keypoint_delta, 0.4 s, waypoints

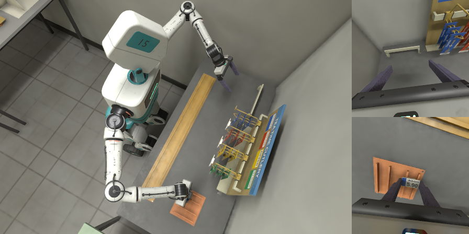R 138 1279 -7, 25 97 -8, 35 -1 94, 60. L 419 1096 661, 63 71 -31, -44 0 -90, 128. Base. Camera 1311, 5 93 35, 100 -5 0

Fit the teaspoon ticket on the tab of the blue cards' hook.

R496442549456500499510500453 L500500500 B500500500
